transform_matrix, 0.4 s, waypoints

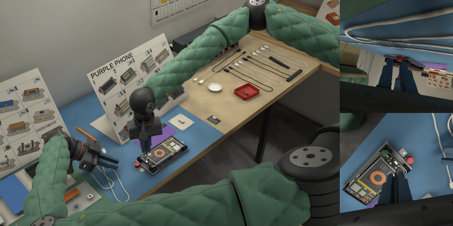R 669 238 79, 0 0 -100, 44 90 0, 9. L 711 345 37, -50 -69 -53, 81 -59 0, 14. Base. Camera -92 758 994, 59 -49 -64, -64 -77 0
right matrix: -0.899 0.438 0.001 0.669 0.438 0.899 -0.001 0.238 -0.001 -0.001 -1.000 0.079; gripper: 0.009
left matrix: 0.315 0.809 -0.497 0.711 0.429 -0.588 -0.686 0.345 -0.847 0.003 -0.532 0.037; gripper: 0.014
base: 0.000 0.000 0.000

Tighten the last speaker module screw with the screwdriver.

right matrix: -0.948 -0.320 -0.001 0.668 -0.320 0.948 -0.001 0.240 0.002 -0.001 -1.000 0.079; gripper: 0.000
left matrix: 0.315 0.809 -0.497 0.711 0.429 -0.588 -0.686 0.346 -0.847 0.003 -0.532 0.037
